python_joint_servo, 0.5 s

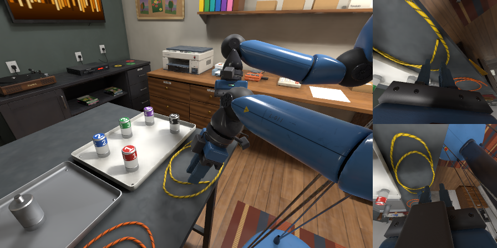R joints -33 10 93 26 -107 85, 363 76 950, -30 30 -90, -72 -70 0, 24. L joints -13 -26 112 -24 -78 74, 317 253 864, 23 35 -91, -85 53 0, 24. Torso joints 802. Base. Camera 56 482 1223, 68 -53 -50, -61 -79 0
right.servo_j([-0.569, 0.170, 1.629, 0.452, -1.866, 1.491])
right.gripper.move(0.024)
left.servo_j([-0.222, -0.446, 1.951, -0.416, -1.366, 1.289])
left.gripper.move(0.024)
torso.move(0.802)
base.move(0.000, 0.000, 0.000)

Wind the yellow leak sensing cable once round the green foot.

left.servo_j([-0.230, -0.438, 1.931, -0.417, -1.356, 1.294])
